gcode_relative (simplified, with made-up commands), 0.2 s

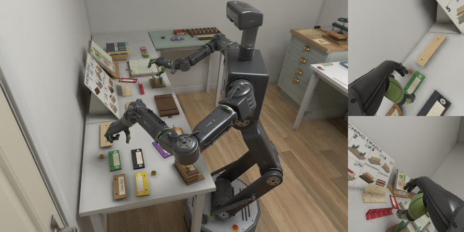R 523 -380 173, 64 -20 -74, 70 -23 67, 60, tips 15 10 124, 24 84 126, 7 84 125, -10 41 66, -21 39 60. L 569 245 115, 0 0 -100, -100 1 0, 60, tips 15 -9 124, 24 -84 126, 6 -85 126, -10 -40 66, -21 -39 59. Base. Camera 206 1108 927, 10 -80 -60, -99 -13 1

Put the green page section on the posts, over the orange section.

T1 G91 G1 X0.0 Y0.0 Z0.0 A0.0 B0.0 C0.0 S59.7
T2 G91 G1 X18.9 Y10.5 Z-1.2 A-0.2 B0.3 C11.3 S59.9
